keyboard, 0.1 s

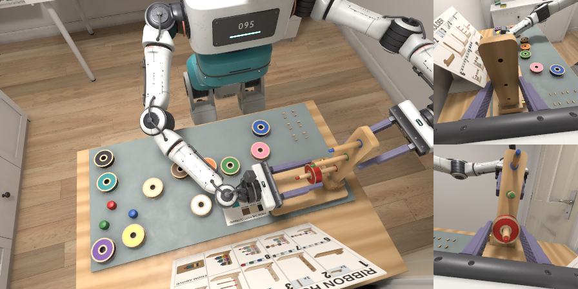R 272 687 280, 97 -1 25, 25 0 -97, 63. L 363 603 303, -79 57 -21, -25 0 97, 60. Base. Camera 799, -1 88 48, 100 1 0

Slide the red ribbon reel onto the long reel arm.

R> d12 f1 w3 x10 L> x10
